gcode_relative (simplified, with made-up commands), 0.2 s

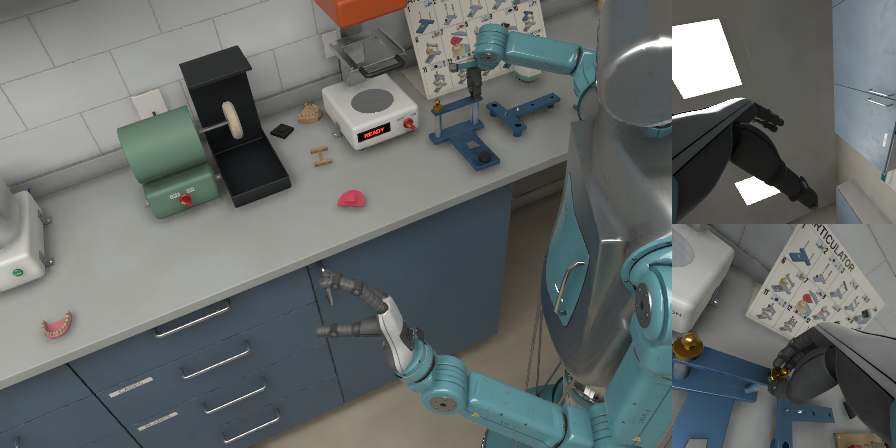R 252 -637 1020, 0 -1 -100, 10 -99 1, 17, tips 14 30 124, 24 63 126, 6 62 125. L 498 217 1237, 97 -6 22, 23 9 -97, 96, tips 15 12 123, 21 -106 124, 4 -106 125. Base. Camera 328 694 1899, 19 -68 -71, -98 -13 -14

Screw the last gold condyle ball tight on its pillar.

T1 G91 G1 X0.0 Y0.8 Z0.8 A0.0 B0.0 C1.0 S16.5
T1 M100 (thumb) -1.5 -7.7 1.8
T1 M100 (index) 0.9 4.3 1.2
T1 M100 (middle) 0.1 4.4 1.6
